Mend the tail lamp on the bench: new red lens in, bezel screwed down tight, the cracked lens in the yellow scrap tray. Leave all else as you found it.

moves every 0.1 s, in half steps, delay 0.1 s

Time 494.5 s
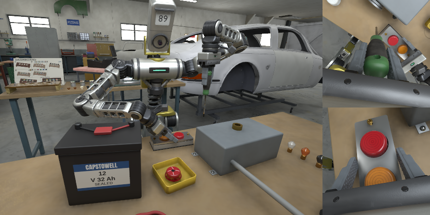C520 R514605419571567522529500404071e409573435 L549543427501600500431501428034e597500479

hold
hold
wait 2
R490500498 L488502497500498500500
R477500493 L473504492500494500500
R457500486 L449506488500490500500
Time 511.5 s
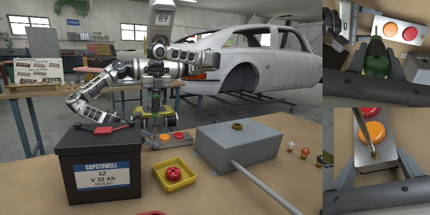C520 R494608413580555524529500404071e394574446 L493565412499600501599501517034e555520448

L499506498500608500500
L499506498500570500500
hold
L500506500500506500500
hold
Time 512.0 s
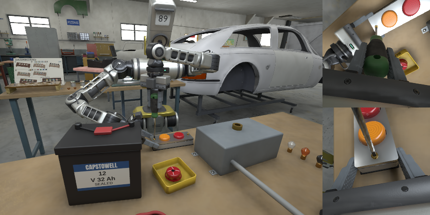C520 R494608413580555524529500404071e394574446 L493565412499600501590501456034e554522447

L500504500
L500498500
L500490500500492500500
L502490499500454500500e502484504
L503496501500410500500
L503498501500390500500
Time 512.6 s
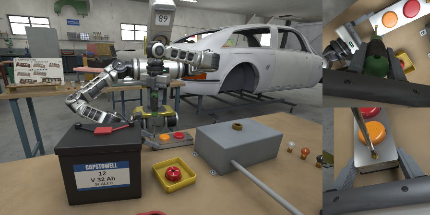C520 R494608413580555524529500404071e394574446 L493564412499600501595501470034e554521447

L503500501500388500500
L502500504500386500500
L502500504500386500500
L501500502500386500500
L499500503500386500500
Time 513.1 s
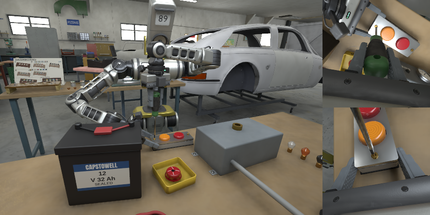C520 R494608413580555524529500404071e394574446 L493564413499600500574501568034e556518448

L499498503500386500500
L499500503498386501500e499478507
L499500503500386500500
L498500501500386500500
L496500500500386500500
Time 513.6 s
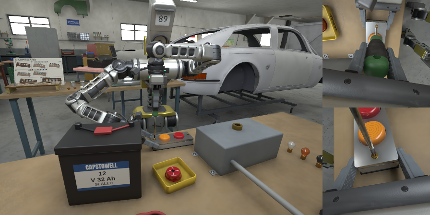C520 R494608413580555524529500404071e394574446 L493564413499600499476501597034e556513450

L496500502500386500500
L498500501500386500500
L497498499500386500500
L497500497500386500500
L497500499500386500500
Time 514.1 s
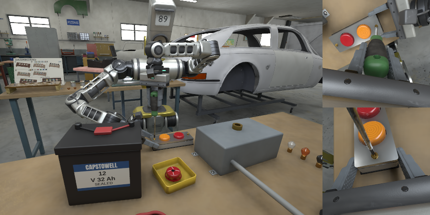C520 R494608413580555524529500404071e394574446 L492564413501600499403501525034e553509451

L499500498500386500500
L498500496499386498500e487476510
L499500498500386500500
L499500498500394500500
L502508499500434500500
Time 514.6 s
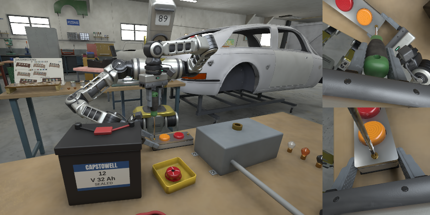C520 R494608413580555524529500404071e394574446 L492564413501600500432501427034e550503453

L500514500500484500500
L500512500500544500500
L501506502500592500500
L501508502500612500500
L501508502500616500500
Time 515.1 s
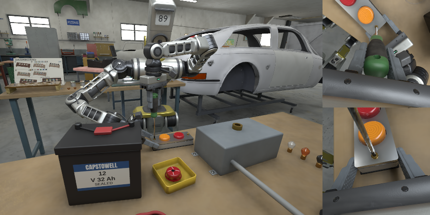C520 R494608413580555524529500404071e394574446 L492565413501600500428501430034e551504453

L503506501500616500500
L503506501500616500500
L503506501500616500500
L503506501500616500500
L504506498500616500500
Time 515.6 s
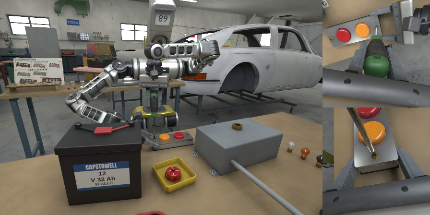C520 R494608413580555524529500404071e394574446 L492565413501600498404501529034e554510451

L504506498502616499500
L504506498500616500500e506516495
L504506498500616500500
L503506497500618500500
L503506497500618500500
